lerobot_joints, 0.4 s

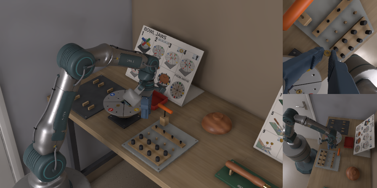R joints 44 22 98 -7 70 -119, 368 -363 107, -20 3 -98, -96 20 21, 17. Torso joints 75. Base. Camera -977 -443 1202, 81 6 -59, 6 -100 -1
{"j1.pos": 43.8, "j2.pos": 22.1, "j3.pos": 97.6, "j4.pos": -7.2, "j5.pos": 70.0, "j6.pos": -118.8, "grip.pos": 19, "t1.pos": 75.2, "forward.pos": 0.0, "left.pos": 0.0, "turn_left.pos": 0.0}

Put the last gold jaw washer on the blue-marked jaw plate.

{"j1.pos": 33.8, "j2.pos": 22.2, "j3.pos": 95.2, "j4.pos": -4.7, "j5.pos": 73.3, "j6.pos": -110.1, "grip.pos": 14, "t1.pos": 75.2, "forward.pos": 0.2, "left.pos": 0.0, "turn_left.pos": 0.0}
